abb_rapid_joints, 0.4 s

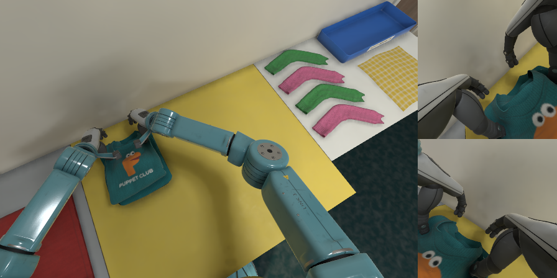R joints 72 18 -69 59 50 -40 45, 694 -64 64, 7 36 -93, 99 8 11, 73, tips 15 3 125, 21 91 126, 4 91 125. L joints 84 9 -90 52 47 -49 54, 697 57 61, 7 -2 -100, -99 9 -7, 74, tips 15 -3 125, 21 -91 125, 4 -91 125. Torso joints 269. Base. Camera 304 -127 722, 33 -20 -92, -51 -86 0
T_ROB_R: MoveAbsJ [71.9,17.6,-69.4,59.2,49.8,-40.3,45.2], vmax, fine, tool0;
T_ROB_R: g_MoveTo 72.9;
T_ROB_R: Set_thumb [15.2,2.7,124.7];
T_ROB_R: Set_index [20.9,90.7,125.5];
T_ROB_R: Set_middle [4.3,90.5,125.5];
T_ROB_L: MoveAbsJ [83.5,8.6,-89.6,52.1,46.9,-49.5,54.1], vmax, fine, tool0;
T_ROB_L: g_MoveTo 73.6;
T_ROB_L: Set_thumb [15.1,-2.6,124.7];
T_ROB_L: Set_index [20.9,-91.4,125.0];
T_ROB_L: Set_middle [4.2,-90.9,125.5];
Set_torso [268.9];
Set_base [0.0,0.0,0.0];

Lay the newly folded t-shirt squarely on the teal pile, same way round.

T_ROB_R: MoveAbsJ [71.6,18.5,-71.1,59.8,46.4,-36.1,47.8], vmax, fine, tool0;
T_ROB_R: g_MoveTo 72.8;
T_ROB_R: Set_thumb [15.6,2.2,124.3];
T_ROB_R: Set_index [21.2,91.1,125.1];
T_ROB_R: Set_middle [4.4,90.8,125.5];
T_ROB_L: MoveAbsJ [82.9,9.7,-90.5,54.5,41.0,-47.9,58.9], vmax, fine, tool0;
T_ROB_L: g_MoveTo 72.3;
T_ROB_L: Set_thumb [15.0,-3.2,124.6];
T_ROB_L: Set_index [21.0,-91.6,125.1];
T_ROB_L: Set_middle [4.2,-91.3,125.2];
